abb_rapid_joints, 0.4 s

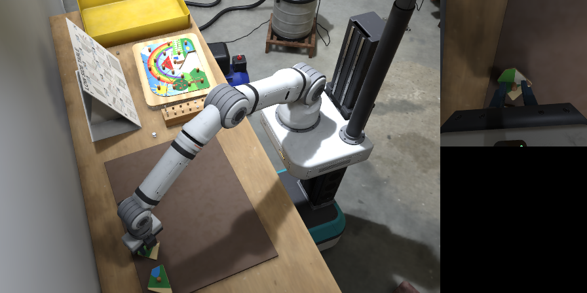R joints -24 60 61 0 59 88, 702 281 898, 0 0 -100, -90 -43 0, 30. Torso joints 543. Base. Camera 652 827 2078, -20 -56 -80, -94 34 -1
MoveAbsJ [-23.6,59.9,61.3,0.1,59.0,88.1], vmax, fine, tool0;
g_MoveTo 30.5;
Set_torso [542.6];
Set_base [0.0,0.0,0.0];

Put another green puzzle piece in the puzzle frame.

MoveAbsJ [-23.7,59.7,61.5,0.1,59.0,88.2], vmax, fine, tool0;
g_MoveTo 2.1;
